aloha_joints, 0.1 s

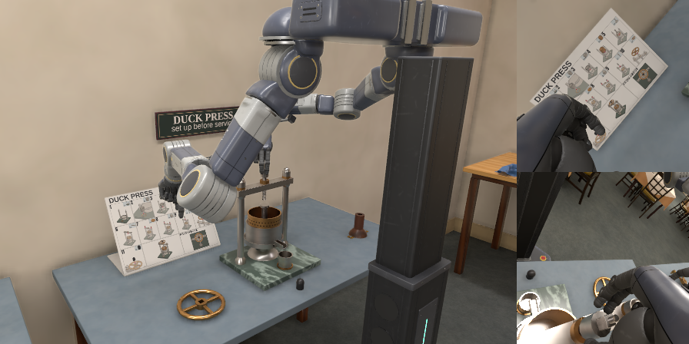R joints 16 67 -75 45 98 -96 -109, 509 -83 361, 0 0 -100, -72 70 0, 37, tips 16 21 124, 24 72 125, 6 72 126, -10 40 66, -21 39 59. L joints 76 38 -90 90 41 -53 -4, 500 263 288, 0 0 -100, -95 30 0, 31, tips 15 -15 124, 15 -78 125, 7 -44 74, -10 -40 66, -21 -40 59. Torso joints 836. Base. Camera -518 770 740, 75 -60 -28, -62 -78 2
[1.329, 0.670, -1.574, 1.573, 0.715, -0.925, -0.078, 0.32, 0.015, -0.015, 0.124, 0.015, -0.078, 0.125, 0.007, -0.044, 0.074, -0.010, -0.040, 0.066, -0.021, -0.040, 0.059, 0.281, 1.168, -1.306, 0.781, 1.717, -1.672, -1.900, 0.38, 0.016, 0.021, 0.124, 0.024, 0.072, 0.125, 0.006, 0.072, 0.126, -0.010, 0.040, 0.066, -0.021, 0.039, 0.059, 0.836, 0.000, 0.000, 0.000]

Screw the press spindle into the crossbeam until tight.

[1.331, 0.669, -1.576, 1.574, 0.715, -0.925, -0.079, 0.33, 0.015, -0.015, 0.125, 0.015, -0.079, 0.125, 0.007, -0.043, 0.073, -0.010, -0.040, 0.065, -0.021, -0.040, 0.059, 0.104, 1.239, -1.370, 0.564, 1.702, -1.837, -2.300, 0.38, 0.016, 0.021, 0.125, 0.024, 0.072, 0.125, 0.006, 0.072, 0.126, -0.010, 0.041, 0.065, -0.021, 0.040, 0.059, 0.836, 0.000, 0.000, 0.000]
